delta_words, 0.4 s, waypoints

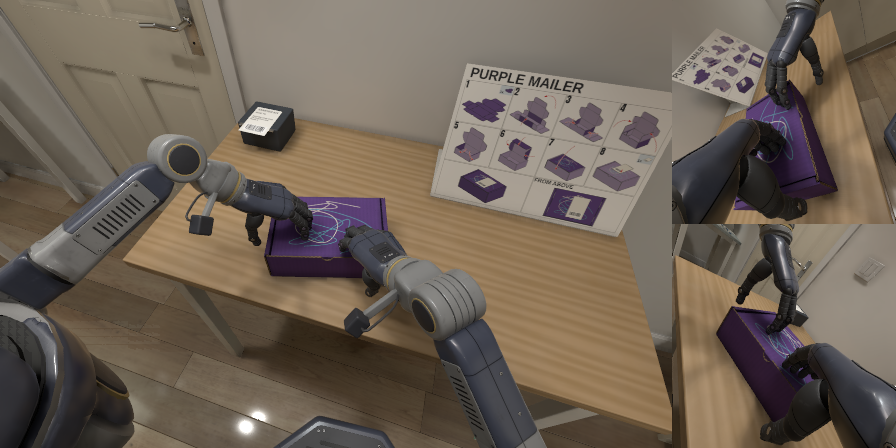R 40 531 312, -13 95 27, -45 -30 84, 81, tips 15 -1 125, 21 95 126, 4 96 125, -13 94 122, -28 96 106. L -107 515 373, 3 100 1, -98 3 -17, 76, tips 15 -1 124, 21 -93 125, 4 -91 125, -12 -93 121, -28 -94 107. Base. Head 12 52. Camera 1385, 0 79 62, 100 0 0

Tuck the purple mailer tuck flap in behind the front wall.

R up 3 near 1 tipnear 3 tipright 1 open 1t500498500i500502500m501497502r500502500l500501500 L right 5 up 18 away 7 tipnear 1 open 4t500502500i500498500m500497500r500498500l500499499 B500500500
